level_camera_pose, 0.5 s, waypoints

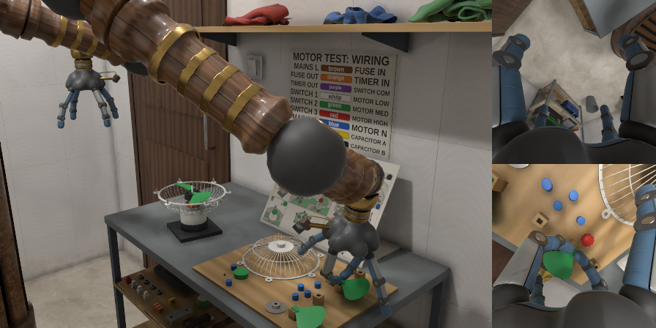R 223 593 991, -12 98 14, 76 0 65, 7, tips 0 -13 164, 131 0 169, 0 13 164, -131 0 169. L -572 309 1639, 0 100 0, 77 0 -64, 195, tips 0 110 179, 110 0 179, 0 -110 179, -110 0 179. Base. Camera 634, 0 28 96, 100 1 0
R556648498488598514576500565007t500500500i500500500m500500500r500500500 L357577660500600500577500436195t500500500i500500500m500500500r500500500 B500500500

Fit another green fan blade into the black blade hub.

R550627504488599512570499571000t500504498i498500502m500495496r502500501
